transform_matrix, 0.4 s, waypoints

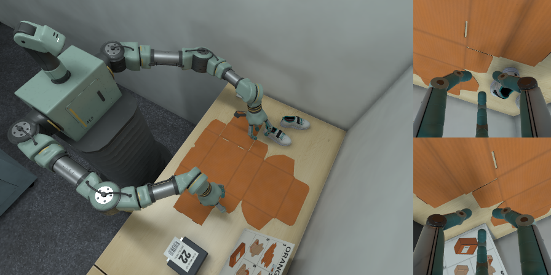R 688 -9 93, 35 11 -93, 75 55 35, 44, tips 0 -31 147, 26 15 146, -26 15 146. L 684 369 91, 35 -11 -93, -66 67 -33, 44, tips 0 30 147, 26 -15 147, -26 -15 147. Base. Camera 803 -212 1111, -28 38 -88, 85 53 -4
right matrix: -0.553 0.754 0.355 0.688 0.825 0.554 0.108 -0.009 -0.115 0.353 -0.929 0.093; gripper: 0.044; thumb: 0.000 -0.031 0.147; index: 0.026 0.015 0.146; middle: -0.026 0.015 0.146
left matrix: -0.665 -0.659 0.351 0.684 -0.729 0.675 -0.115 0.369 -0.161 -0.332 -0.929 0.091; gripper: 0.044; thumb: 0.000 0.030 0.147; index: 0.026 -0.015 0.147; middle: -0.026 -0.015 0.147
base: 0.000 0.000 0.000

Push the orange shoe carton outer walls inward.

right matrix: -0.552 0.751 0.363 0.709 0.825 0.554 0.108 -0.010 -0.120 0.359 -0.926 0.037; gripper: 0.045; index: 0.026 0.015 0.147; middle: -0.026 0.015 0.147
left matrix: -0.658 -0.663 0.357 0.704 -0.733 0.671 -0.106 0.372 -0.169 -0.332 -0.928 0.036; gripper: 0.045; thumb: 0.000 0.031 0.147; index: 0.026 -0.016 0.147
base: 0.000 0.000 0.001
